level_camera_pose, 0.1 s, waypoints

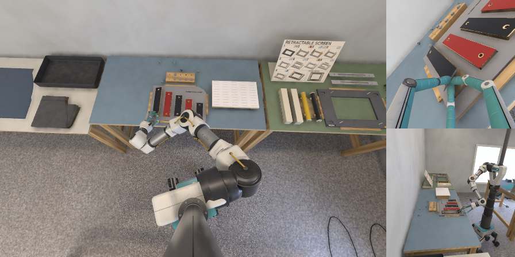R -279 1092 542, 17 48 86, 19 84 -51, 0, tips 0 -4 199, 1 3 199, -6 4 199. Base. Camera 1134, 0 93 36, 100 0 0
R430773385517548586519584449000t500500500i500500500m500500500 B500500500

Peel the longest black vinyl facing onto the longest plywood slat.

R430773385517548586519584449031t500521491i476484487m525485487
